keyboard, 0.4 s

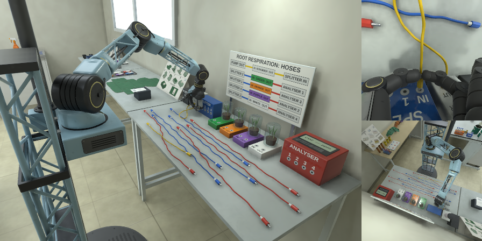R 96 613 1489, -12 96 25, -54 -27 80, 1, tips 0 -15 158, 30 114 166, 0 10 160, -30 114 166. Base. Camera 659, 0 43 90, 100 0 0

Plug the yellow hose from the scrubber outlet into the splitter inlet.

> d1 f3 w2 x1 thumb 0 1 -1 middle 0 -1 -1 ring 0 -1 1
